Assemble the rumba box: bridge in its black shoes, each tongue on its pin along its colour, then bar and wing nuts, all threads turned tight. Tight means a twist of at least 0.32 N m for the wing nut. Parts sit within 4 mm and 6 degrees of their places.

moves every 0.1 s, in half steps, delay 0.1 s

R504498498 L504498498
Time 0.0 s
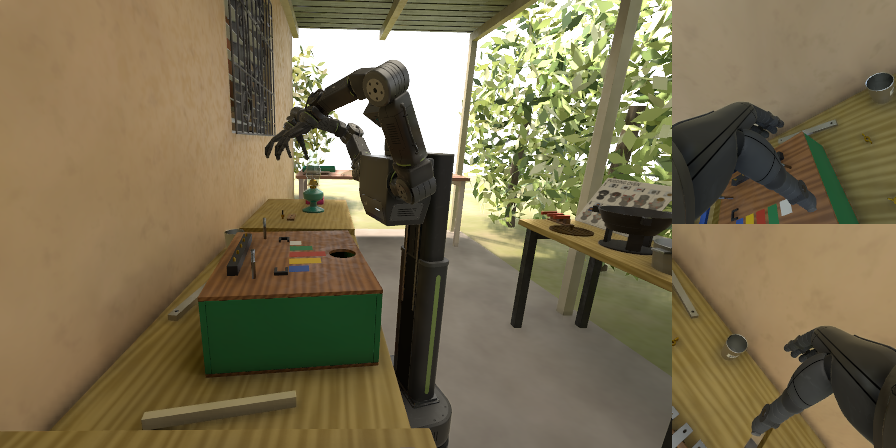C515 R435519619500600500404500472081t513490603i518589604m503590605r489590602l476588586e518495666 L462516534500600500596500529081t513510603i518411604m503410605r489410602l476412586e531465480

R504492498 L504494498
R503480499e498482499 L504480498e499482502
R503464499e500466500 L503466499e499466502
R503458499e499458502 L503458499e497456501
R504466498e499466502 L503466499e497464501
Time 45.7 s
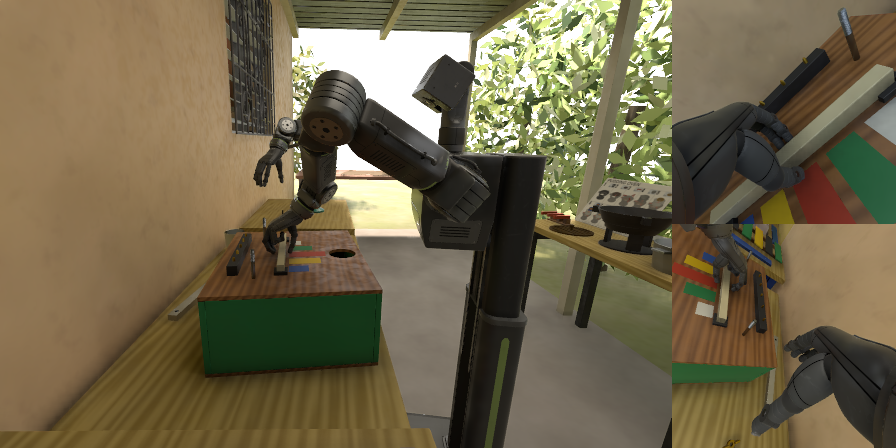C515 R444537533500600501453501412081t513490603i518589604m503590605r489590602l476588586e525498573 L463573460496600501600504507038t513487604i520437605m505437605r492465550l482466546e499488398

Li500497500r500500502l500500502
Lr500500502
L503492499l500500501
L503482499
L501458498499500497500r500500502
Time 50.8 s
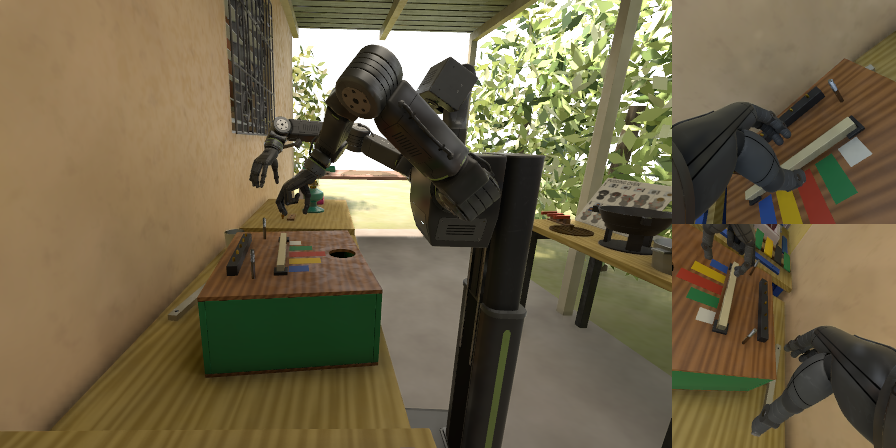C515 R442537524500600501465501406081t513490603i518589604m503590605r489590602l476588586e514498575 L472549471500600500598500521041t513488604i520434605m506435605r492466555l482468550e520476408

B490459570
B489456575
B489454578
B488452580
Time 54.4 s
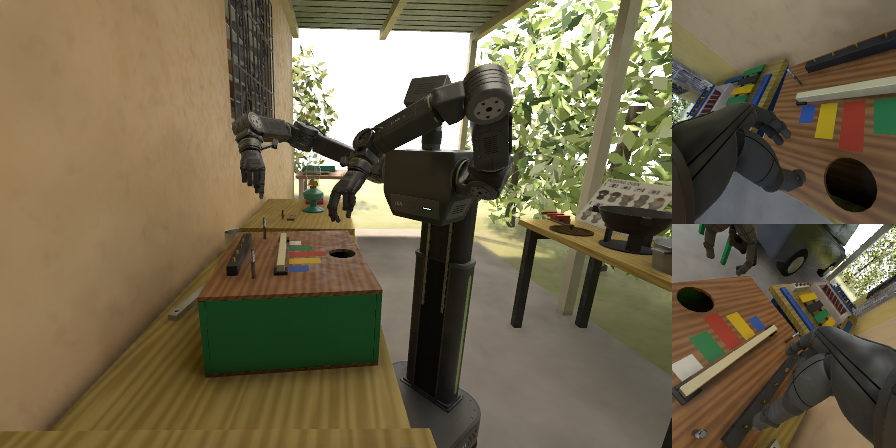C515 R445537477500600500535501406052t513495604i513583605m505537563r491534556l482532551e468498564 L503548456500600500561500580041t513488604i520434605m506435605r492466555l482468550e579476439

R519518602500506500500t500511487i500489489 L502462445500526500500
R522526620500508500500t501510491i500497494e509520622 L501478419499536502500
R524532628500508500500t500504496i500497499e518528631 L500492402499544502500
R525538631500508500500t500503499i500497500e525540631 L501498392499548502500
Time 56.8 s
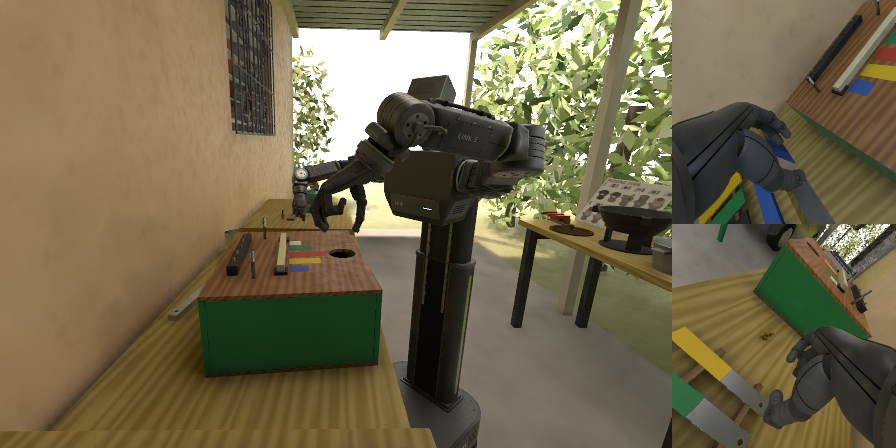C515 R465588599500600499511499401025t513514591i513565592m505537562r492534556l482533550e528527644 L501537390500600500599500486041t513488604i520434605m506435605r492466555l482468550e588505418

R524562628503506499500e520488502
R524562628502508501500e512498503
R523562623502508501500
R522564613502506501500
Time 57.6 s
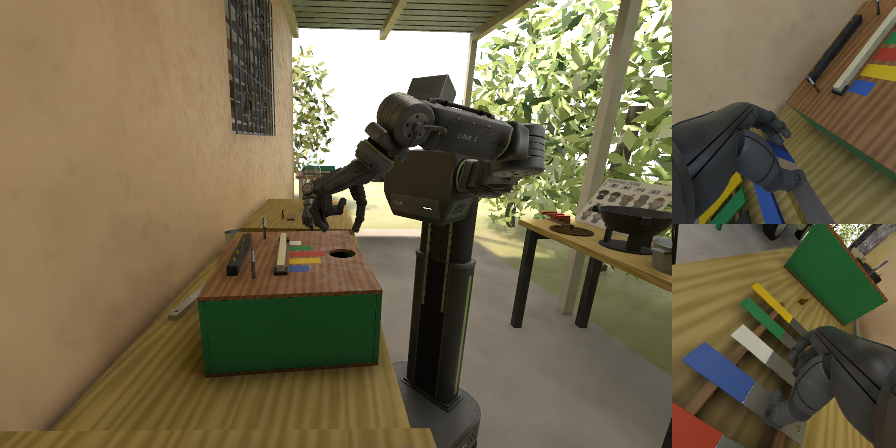C515 R471610634500600499504499400025t513514591i513565592m505537562r492534556l482533550e529532644 L501537390500600500599500486041t513488604i520434605m506435605r492466555l482468550e588505418

R504536509
hold
hold
hold
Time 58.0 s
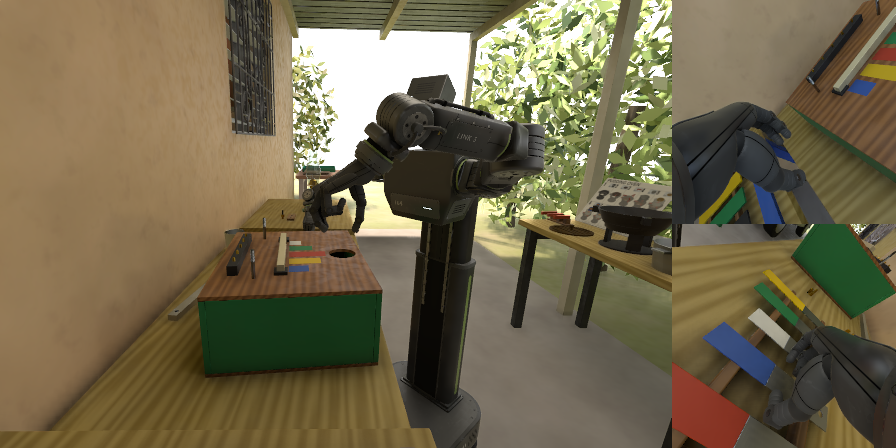C515 R471616636500600500503500400025t513514591i513565592m505537562r492534556l482533550e528535644 L501537390500600500599500486041t513488604i520434605m506435605r492466555l482468550e588505418

hold
hold
hold
R503498499
R504498498
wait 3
R503504499
R503510499499500502500
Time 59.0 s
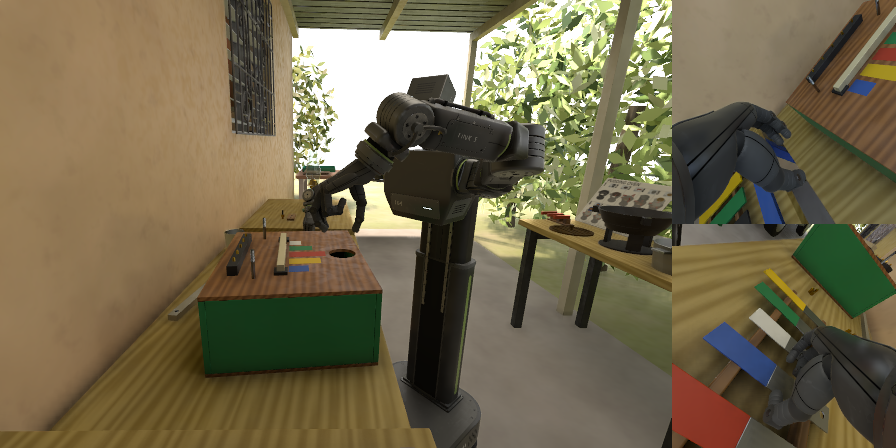C515 R471616636500600500503500400025t513514591i513565592m505537562r492534556l482533550e528535644 L501537390500600500599500486041t513488604i520434605m506435605r492466555l482468550e588505418

R503516499
R503516499
hold
hold
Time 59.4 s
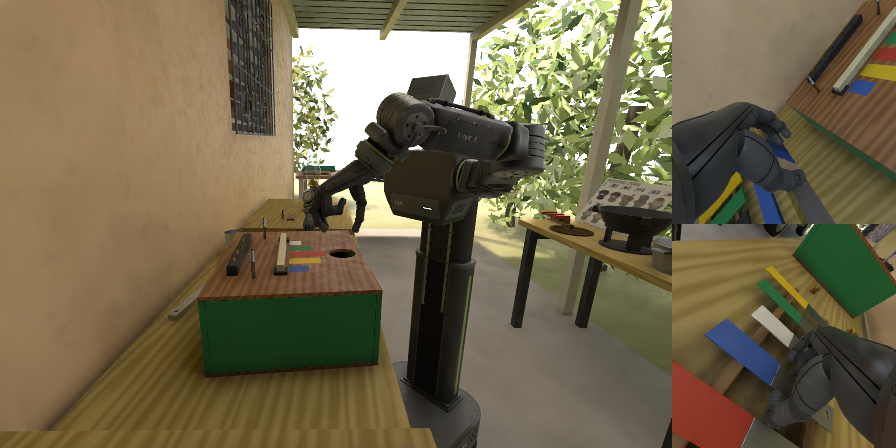C515 R471618636500600500503500400025t513514591i513565592m505537562r492534556l482533550e528536643 L501537390500600500599500486041t513488604i520434605m506435605r492466555l482468550e588505418

R503502499
R503500499t500503500i500497500
Rt501505500i501495500
hold
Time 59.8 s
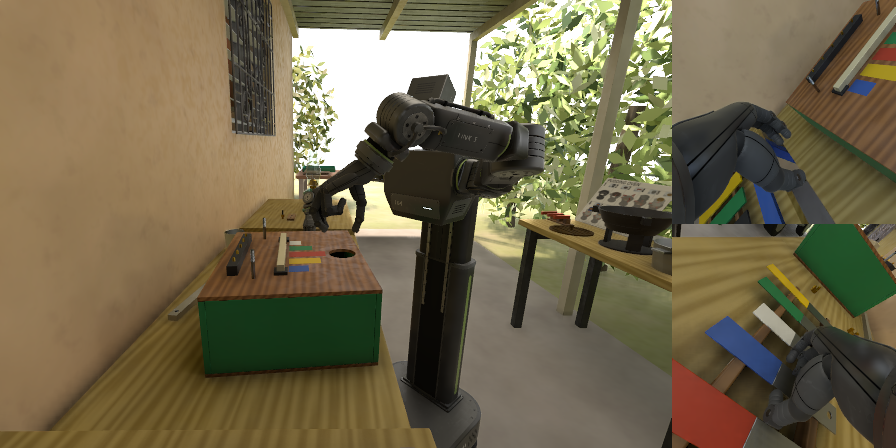C515 R471619636500600500503500400023t513515591i514563592m505537562r492534556l482533550e528536643 L501537390500600500599500486041t513488604i520434605m506435605r492466555l482468550e588505418

Ri501495500
Ri500495500
Ri500499500
Rt500500499i500498499
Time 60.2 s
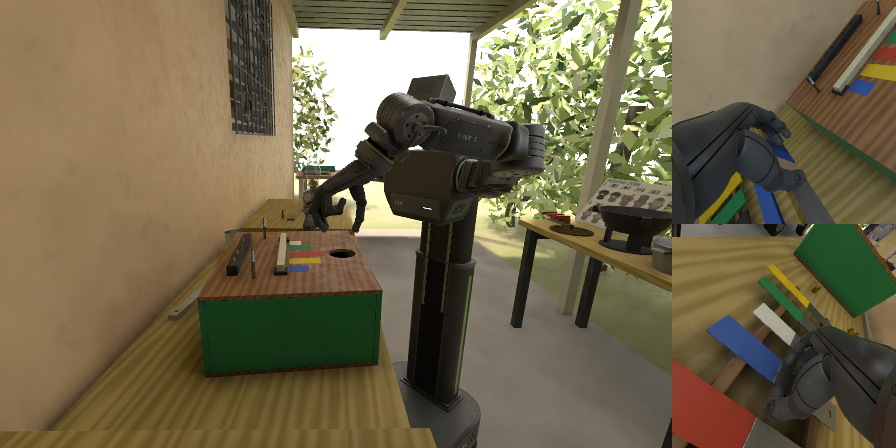C515 R471619636500600500503500400017t514518591i514559592m505537562r492534556l482533550e528536643 L501537390500600500599500486041t513488604i520434605m506435605r492466555l482468550e588505418

Rt500503498i501496498m500500498r500500498l500500498
Rt500505498i501494497m500500497
R503492499i501495498r500500497l501500498
R503484499i500495500m500500497l501500498
R503472499r500500498
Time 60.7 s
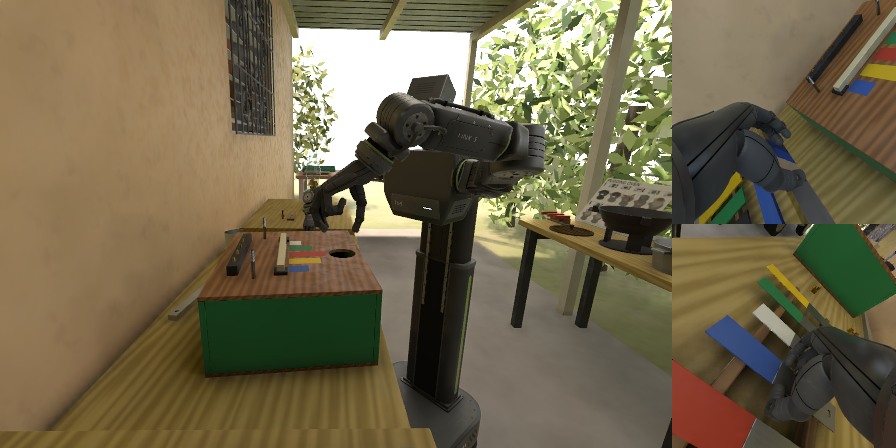C515 R471618636500600500503500400015t514519590i514557591m505537559r492534553l483533548e528536643 L501537390500600500599500486041t513488604i520434605m506435605r492466555l482468550e588505418

R502462501t500503499m500500497r500500498l500500498
R503462499i501495498
R503468499
R503478499
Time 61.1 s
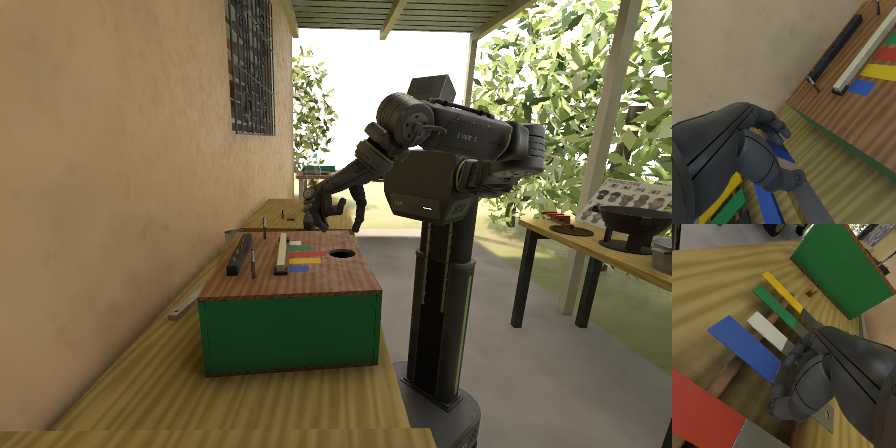C515 R471613636500600500503500400015t514520591i514557592m505537556r492534551l482533546e530533644 L501537390500600500599500486041t513488604i520434605m506435605r492466555l482468550e588505418

hold
hold
hold
hold
R503494488
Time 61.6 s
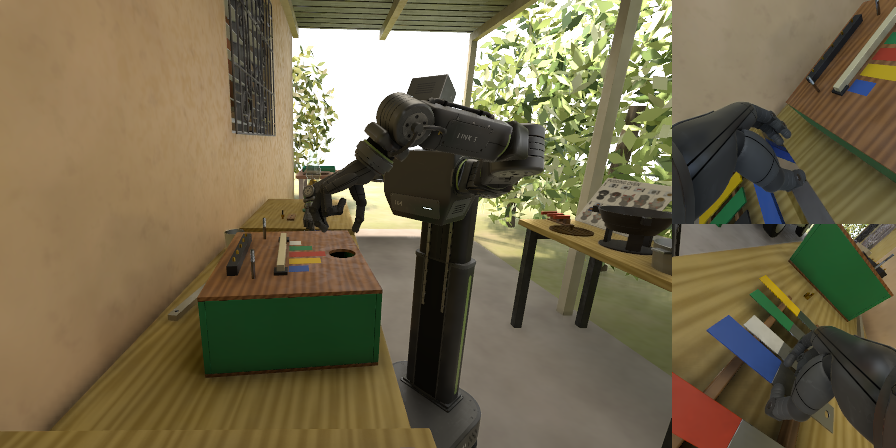C515 R471611636500600500503500400015t514520591i514557592m505537556r492534551l482533546e530532644 L501537390500600500599500486041t513488604i520434605m506435605r492466555l482468550e588505418

R503488472
R506478443
R509468415
R511458391498500499500
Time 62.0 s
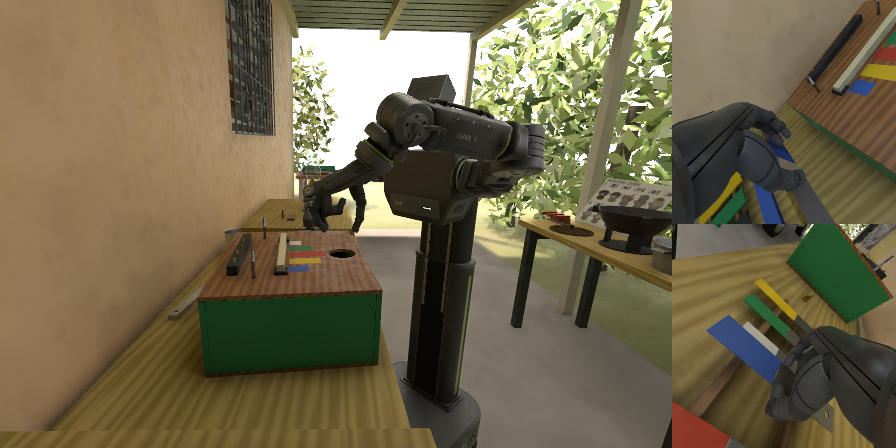C515 R472609628500600500503500400015t514520591i514557592m505537556r492534551l482533546e532530644 L501537390500600500599500486041t513488604i520434605m506435605r492466555l482468550e588505418

R513452375499500497500
R514448366
R511448363
R512446361498498499500
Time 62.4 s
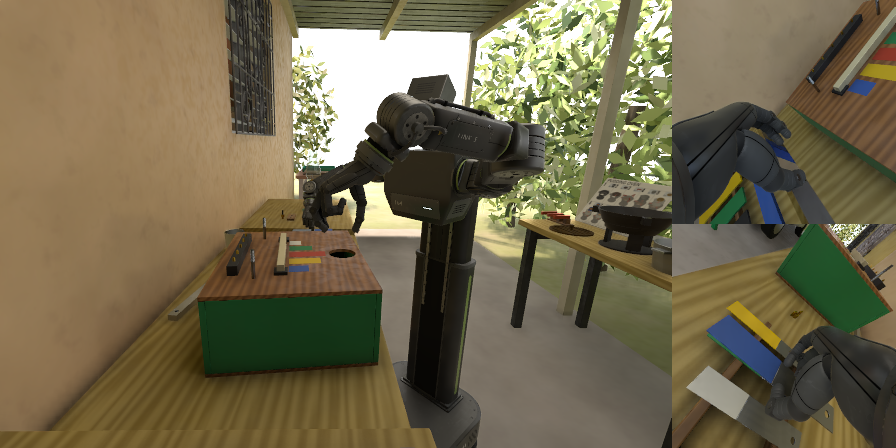C515 R473602611501600501503501400015t514520591i514557592m505537556r492534551l482533546e534526645 L501537390500600500599500486041t513488604i520434605m506435605r492466555l482468550e588505418

R512446361
R515446360
R514448362497500498500
R515448360
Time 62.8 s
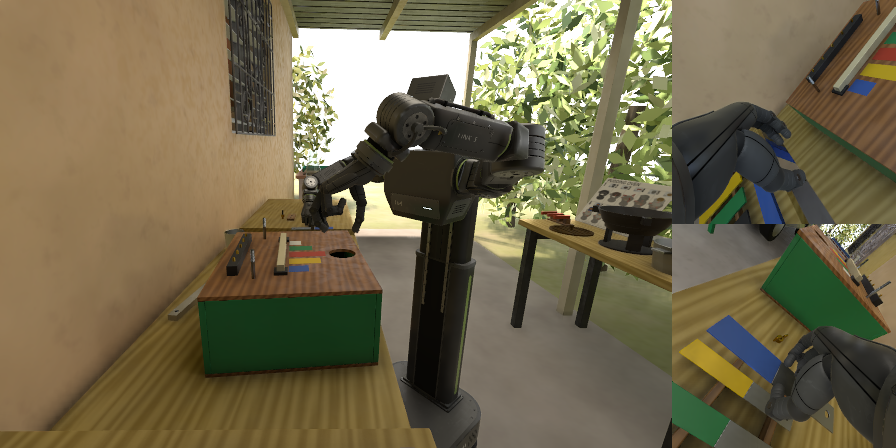C515 R475593586501600501504501400015t514520591i514557592m505537556r492534551l482533546e528520644 L501537390500600500599500486041t513488604i520434605m506435605r492466555l482468550e588505418

R512448361497498498500
R512448361
R512448361498498499500
R512448361
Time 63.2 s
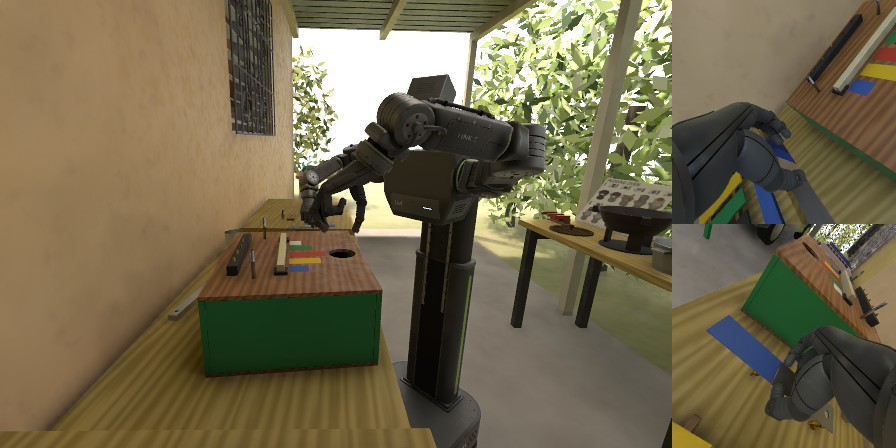C515 R476586566502600501505501400015t514520591i514557592m505537556r492534551l482533546e520518642 L501537390500600500599500486041t513488604i520434605m506435605r492466555l482468550e589505418

R514446359498500499500
R514446359
R512446361497500498500
R512446361497498498500
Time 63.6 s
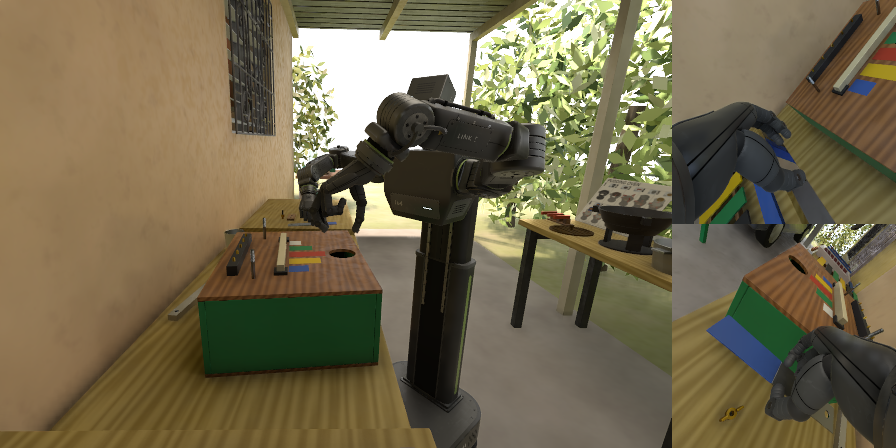C515 R478576541503600501505501400015t514520591i514557592m505537556r492534551l482533546e498522632 L501537389500600500599500486041t513488604i520434605m506435605r492466555l482468550e589505418

R512448361
R511450360498498499500
R506452360499500497500
R499456360499500497500
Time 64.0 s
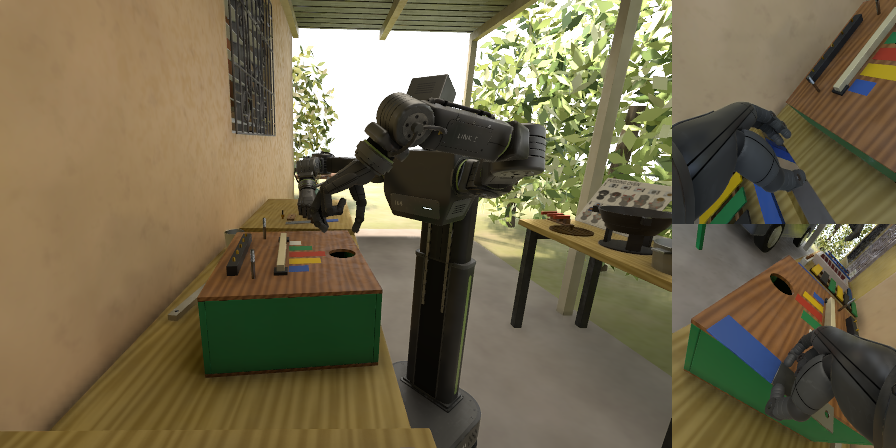C515 R479569521505600501507500400015t514520591i514557592m505537556r492534551l482533546e483527620 L501537389500600500599500486041t513488604i520434605m506435605r492466555l482468550e589505417

R491460358499498497500e415518352
R485464356498498496500
R480470358498498496500t500502499i501494497r500501499l500501500
R474474359499498497500
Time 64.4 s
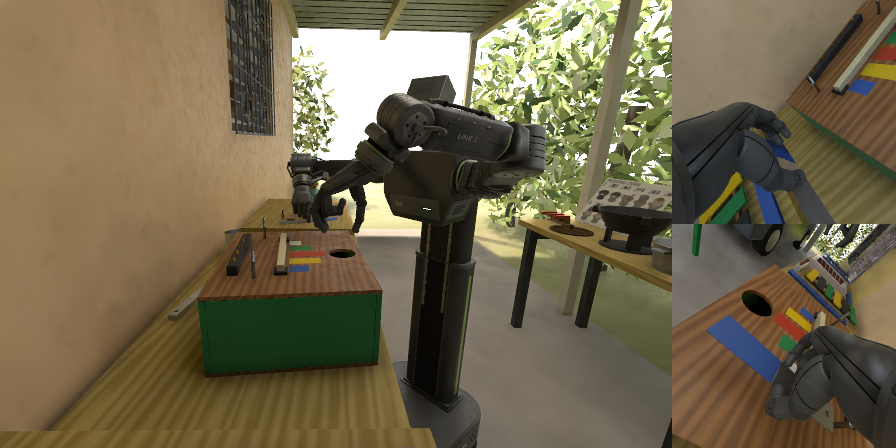C515 R477563495508600501508500400015t514520591i514557592m505537556r492534551l482533546e467531591 L501537389500600500599500486041t513488604i520434605m506435605r492466555l482468550e589505418

R470478359499496497500
R465482359500496496500
R461484358499496495500
R457486361499496495500
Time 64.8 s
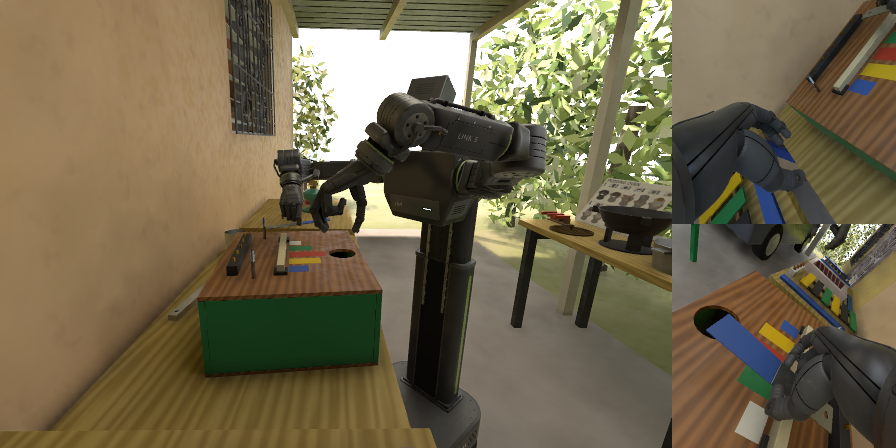C515 R472560475510599502510501400015t514519591i514557591m505537556r492535550l482534546e463531573 L501537389500600500599500486041t513488604i520434605m506435605r492466555l482468550e589505418

R457486361499496495500 L503498502
R456486362e532482347
R458488363498498496500
R460494372499498497500
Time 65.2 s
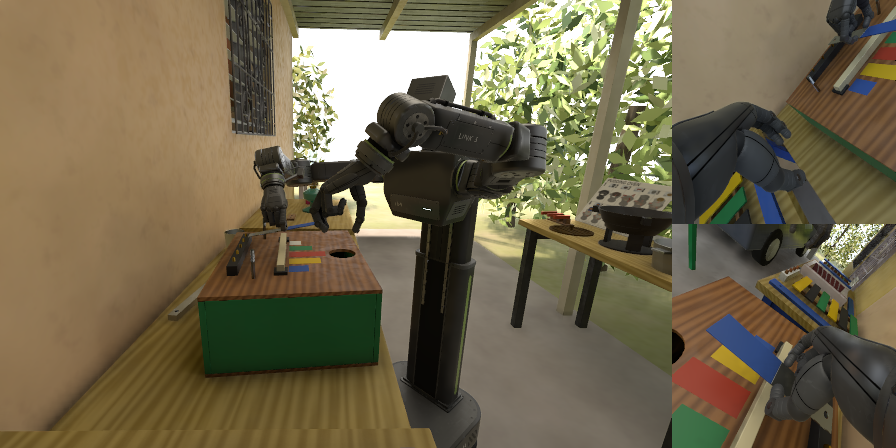C515 R465558452515599502512500401015t514519591i514557591m505537556r492535550l482534546e465531549 L501537389500600500599500486041t513488604i520434605m506435605r492466555l482468550e589505417

R465500386499496497500
R476514423498498499500
R488524458
R495526485
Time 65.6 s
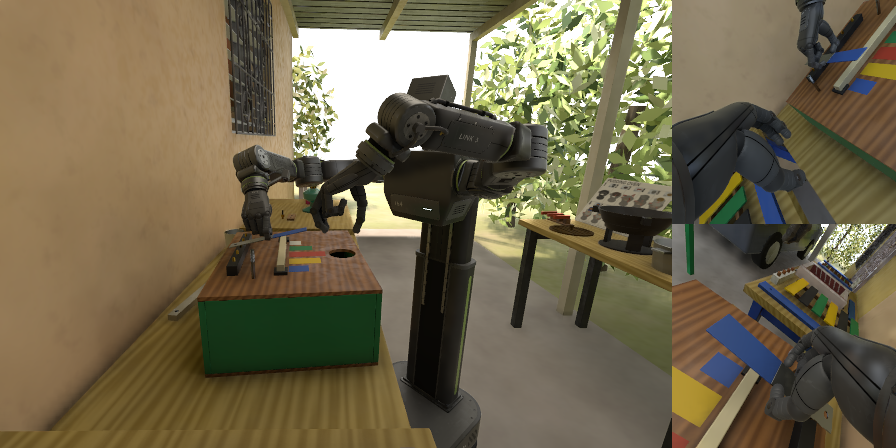C515 R460558434517598503514500401015t514519591i514557591m505537556r492535550l482534546e476527525 L501537389500600501599500486041t513488604i520434605m506435605r492466555l482468550e589505417

R497518498
R498512503
R500508504
hold
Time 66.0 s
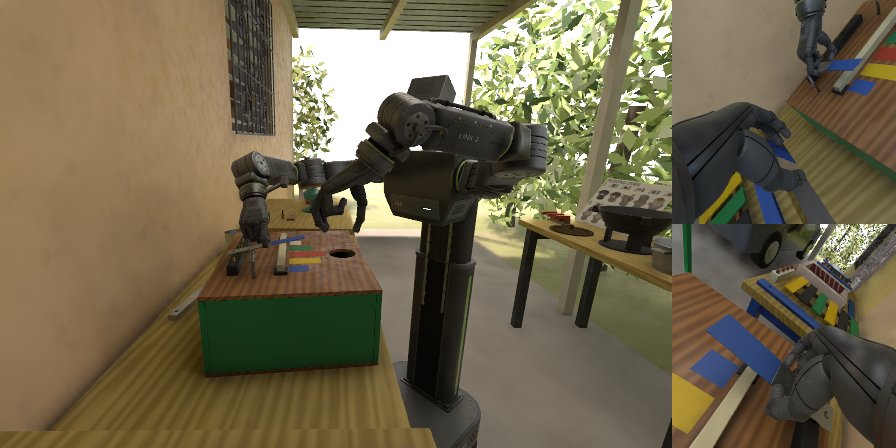C515 R459562433517599502514499401015t514519591i514557591m505537556r492535550l482534546e478528521 L501537389500600500599500486041t513488604i520434605m506435605r492466555l482468550e589505417

R502502504
hold
R501500505
hold
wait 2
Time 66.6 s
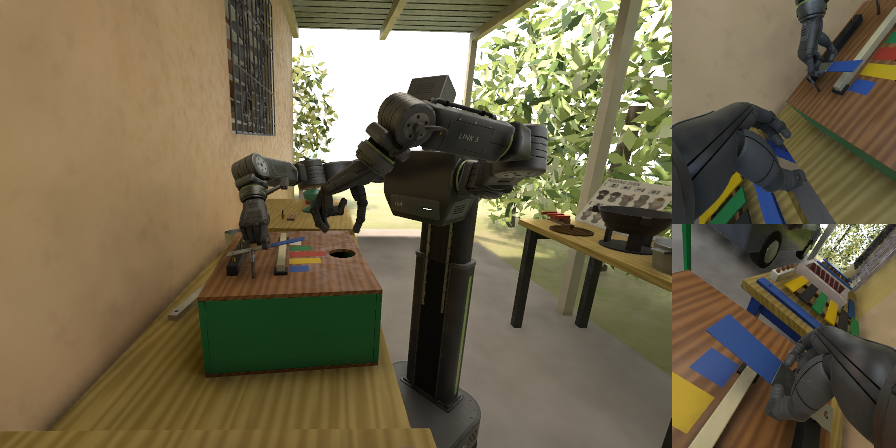C515 R459563433516599502514499401015t514519591i514557591m505537556r492535550l482534546e478529522 L501537389500600501599500486041t513488604i520434605m506435605r492466555l482468550e589505417

hold
R502498508
hold
R502498508
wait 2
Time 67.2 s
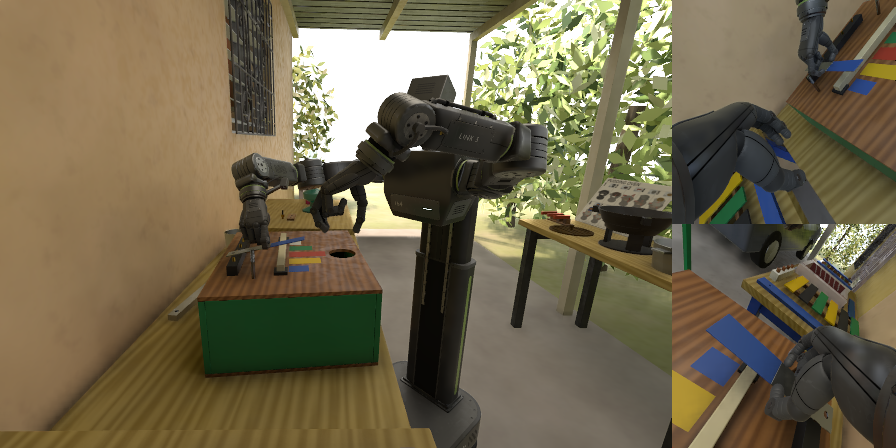C515 R459562433516599502514499401015t514519591i514557591m505537556r492535550l482534546e478529522 L501537389500600501599500486041t513488604i520434605m506435605r492466555l482468550e589505417

hold
R500506507506498501500
R498512508511496502500
R499514509511496502500
R501514505
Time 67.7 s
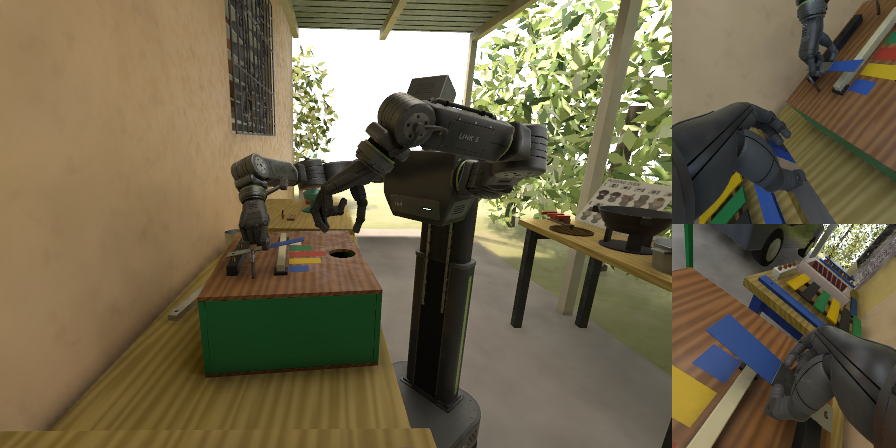C515 R459564434516599505515503401015t514519591i514557591m505537556r492535550l482534546e480528520 L501537389500600500599500486041t513488604i520434605m506435605r492466555l482468550e589505417

R504510505
R506508506501500503500
R508504507500500504500
R508504507499500506500
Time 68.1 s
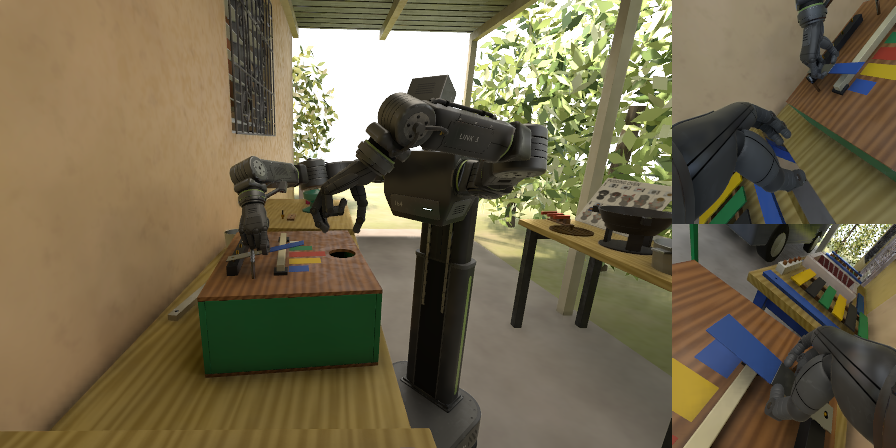C515 R459566434515599507515505401015t514519591i514557591m505537556r492535550l482534546e480529519 L501537389500600501599500486041t513488604i520434605m506435605r492466555l482468550e589505417

R506508506498500511500
R504514505498500515500
R504518505497500517500
R504518505496500519500
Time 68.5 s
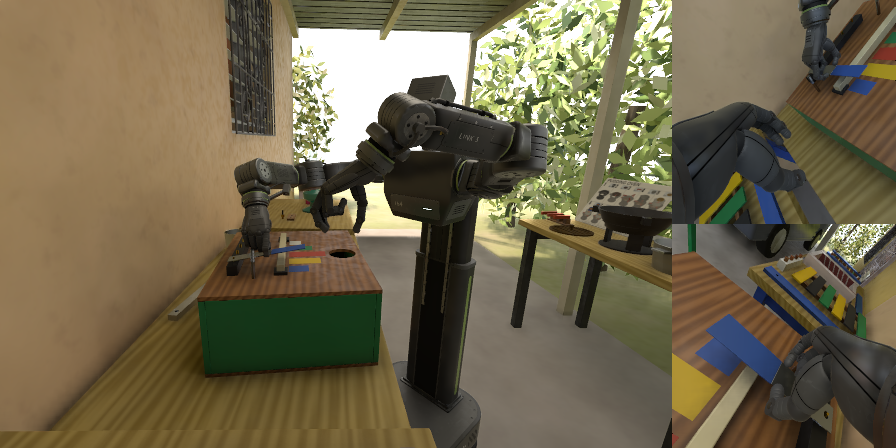C515 R459568434509599507515505401015t514519591i514557591m505537556r492535550l482534546e477530523 L501537389500600501599500486041t513488604i520434605m506435605r492466555l482468550e589505417

R504514505
R504506505498500508500
hold
hold
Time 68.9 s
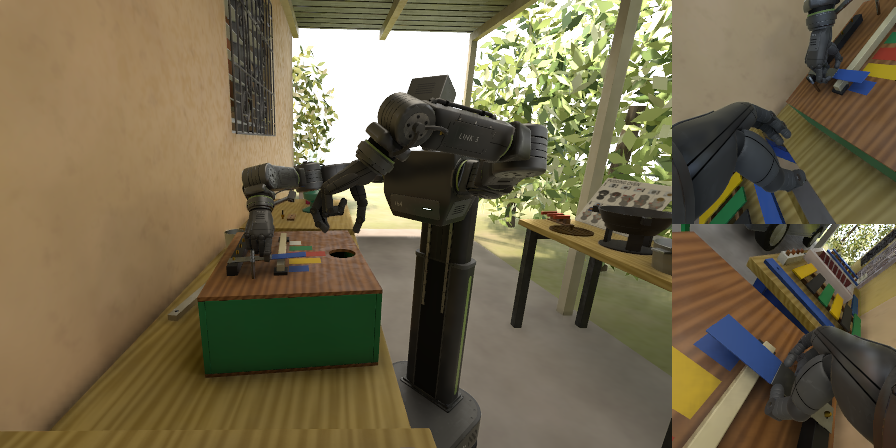C515 R459570434502600505515505401015t514519591i514557591m505537556r492535550l482534546e476532525 L501537389500600501599500486041t513488604i520434605m506435605r492466555l482468550e589505417

hold
hold
Rt499501499i500498499
Rt501500500i500499500
Rt500499500i500501500
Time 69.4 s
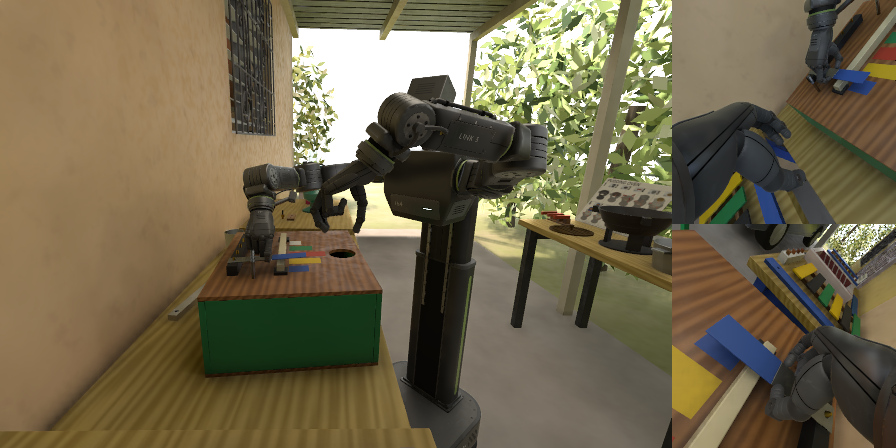C515 R459570434501600505515505401015t514519591i514557591m505537556r492535550l482534546e476532525 L501537389500600501599500486041t513488604i520434605m506435605r492466555l482468550e589505417

Rt500498500i500502500
Rt500497500i500503500
Rt499494500i499507500m500500502r500500502l500500501
Rt499496500m500500504r500499502l500499502
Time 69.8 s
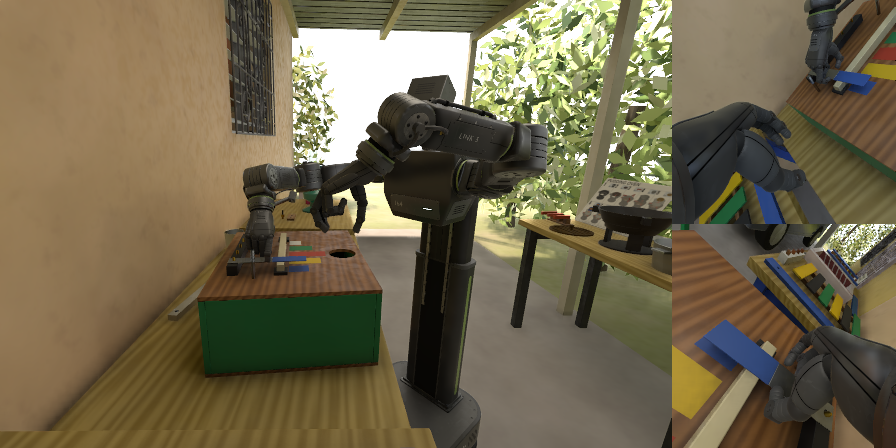C515 R460570434502600505515505401020t514516591i514561592m505537556r492535551l482534546e476532525 L501537389500600501599500486041t513488604i520434605m506435605r492466555l482468550e589505417

Rt499498499m500500505r500498503l500499503
Rr500499503
Rm500500502r500500502
Rm500500501l500500501
Rm500500501r500500501
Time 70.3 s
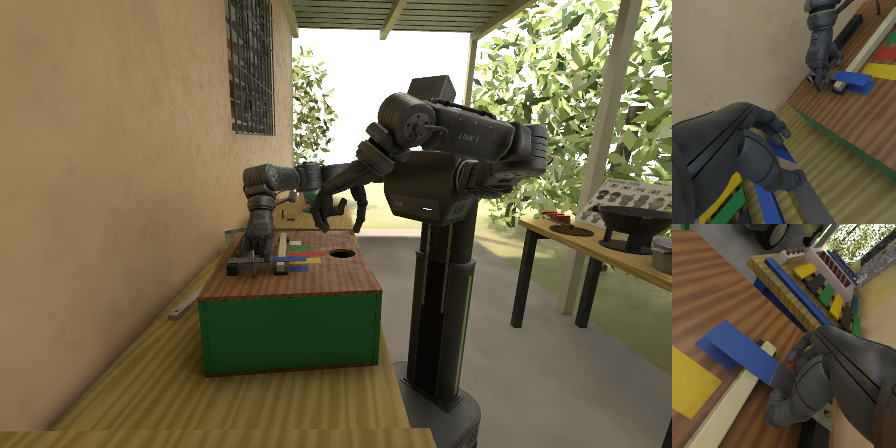C515 R460570434502600505515505401024t513514590i513565591m505536562r492533554l482533549e476532525 L501537389500600501599500486041t513488604i520434605m506435605r492466555l482468550e589505417

Rr500500501
hold
Rl501500501
hold
R501498503
R501486503
R502472508
R504454533e480474530
R507444562e462474564
